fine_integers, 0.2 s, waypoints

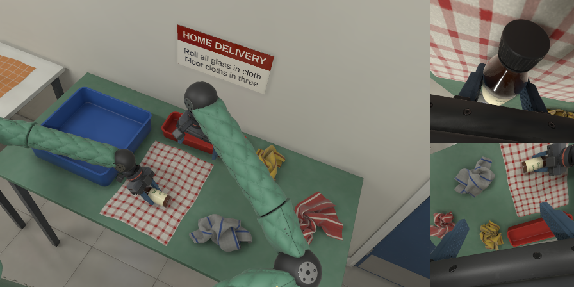R 716 -169 1283, 0 0 -100, 0 100 0, 110. L 690 -2 876, 3 -60 -80, 100 6 0, 49. Camera 115 -472 2140, 58 24 -78, 47 -88 8
71564,-16899,128335,-5,-31394,22,11000,68977,-194,87563,17945,18971,-5972,4880

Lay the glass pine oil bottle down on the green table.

71570,-16884,128333,2,-31405,27,11000,68892,-221,87523,17937,18953,-5977,4385
